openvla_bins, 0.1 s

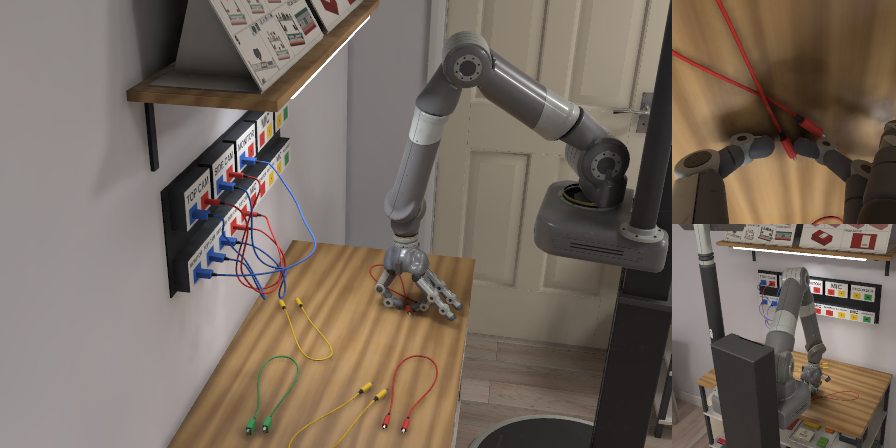R 182 216 2055, 5 94 33, 92 9 -38, 22, tips 0 -24 157, 30 125 157, 0 22 160, -30 124 158. Base. Camera 1852, 1 -91 -42

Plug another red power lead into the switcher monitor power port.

129 128 128 128 128 128 28 128 130 127 128 128 128 128 126 128 128 128 128 128 128 128
